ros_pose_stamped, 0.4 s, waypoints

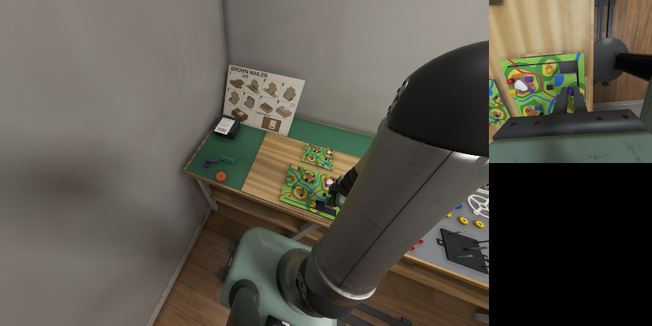R 334 -65 94, 0 -1 -100, -100 0 0, 12. Base. Camera -3 176 724, 51 20 -84, 37 -93 0
pose: {position: {x: 0.3344, y: -0.0651, z: 0.0940}, orientation: {x: 0.705, y: -0.709, z: 0.003, w: 0.001}}
gripper: {position: 0.0116}
base: {forward: 0.0000, left: 0.0000, turn_left: 0.000}

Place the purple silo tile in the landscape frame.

pose: {position: {x: 0.3272, y: -0.0410, z: 0.0761}, orientation: {x: 0.706, y: -0.709, z: 0.001, w: 0.000}}
gripper: {position: 0.0000}
